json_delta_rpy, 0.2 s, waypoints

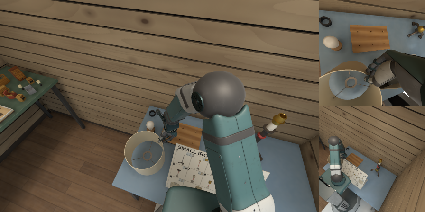R 373 300 928, -39 46 -80, 51 -61 -60, 8, tips 15 30 125, 24 53 126, 7 53 125. Base. Camera 12 198 1692, 60 20 -78, 32 -95 0

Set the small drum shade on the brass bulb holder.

{"arm": {"position": {"x": 23.0, "y": -15.6, "z": 23.4}, "rotation": {"roll": 0.0, "pitch": 0.0, "yaw": -2.9}, "grip": 0.00, "thumb": {"thumb_x": 1.0, "thumb_y": 7.2, "thumb_z": -1.8}, "index": {"index_x": -0.5, "index_y": -3.1, "index_z": -1.2}, "middle": {"middle_x": -1.1, "middle_y": -3.1, "middle_z": -1.0}}, "base": {"forward": 0.1, "left": 0.0, "turn_left": 0.0}}
